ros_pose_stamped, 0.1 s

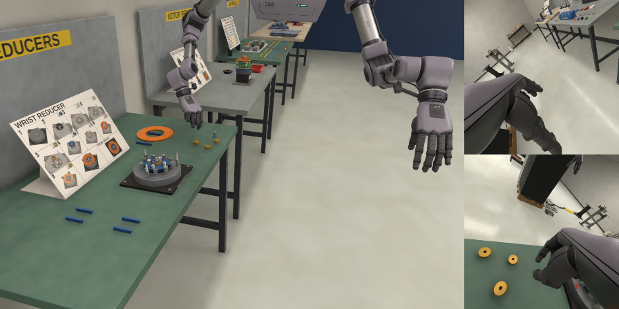R 171 -343 115, 0 0 -100, 57 82 0, 5, tips 15 32 124, 22 61 126, 5 43 73, -11 40 65, -27 38 59. L 593 424 300, 0 0 -100, -100 0 0, 96, tips 15 12 123, 26 -105 124, 5 -106 125, -16 -106 122, -40 -102 103. Base. Camera 1467 150 692, -86 -21 -46, -25 97 3
right_pose: {position: {x: 0.1711, y: -0.3434, z: 0.1148}, orientation: {x: 0.298, y: 0.954, z: -0.001, w: 0.000}}
right_gripper: {position: 0.0047}
right_thumb: {thumb_x: 0.0146, thumb_y: 0.0325, thumb_z: 0.1241}
right_index: {index_x: 0.0217, index_y: 0.0610, index_z: 0.1258}
right_middle: {middle_x: 0.0050, middle_y: 0.0434, middle_z: 0.0732}
right_ring: {ring_x: -0.0113, ring_y: 0.0401, ring_z: 0.0651}
right_little: {little_x: -0.0271, little_y: 0.0378, little_z: 0.0587}
left_pose: {position: {x: 0.5928, y: 0.4243, z: 0.2998}, orientation: {x: 0.707, y: -0.707, z: 0.000, w: 0.000}}
left_gripper: {position: 0.0960}
left_thumb: {thumb_x: 0.0150, thumb_y: 0.0120, thumb_z: 0.1231}
left_index: {index_x: 0.0259, index_y: -0.1054, index_z: 0.1244}
left_middle: {middle_x: 0.0050, middle_y: -0.1062, middle_z: 0.1253}
left_ring: {ring_x: -0.0161, ring_y: -0.1063, ring_z: 0.1217}
left_little: {little_x: -0.0397, little_y: -0.1020, little_z: 0.1032}
base: {forward: 0.0000, left: 0.0000, turn_left: 0.000}

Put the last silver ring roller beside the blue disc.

right_pose: {position: {x: 0.1221, y: -0.3281, z: 0.1055}, orientation: {x: 0.240, y: 0.971, z: -0.001, w: 0.000}}
right_gripper: {position: 0.0124}
right_thumb: {thumb_x: 0.0143, thumb_y: 0.0275, thumb_z: 0.1240}
right_index: {index_x: 0.0217, index_y: 0.0660, index_z: 0.1255}
right_middle: {middle_x: 0.0050, middle_y: 0.0434, middle_z: 0.0744}
right_ring: {ring_x: -0.0114, ring_y: 0.0402, ring_z: 0.0662}
right_little: {little_x: -0.0271, little_y: 0.0378, little_z: 0.0598}
left_pose: {position: {x: 0.5925, y: 0.4247, z: 0.2999}, orientation: {x: 0.707, y: -0.707, z: 0.000, w: 0.000}}
base: {forward: 0.0001, left: 0.0000, turn_left: 0.000}
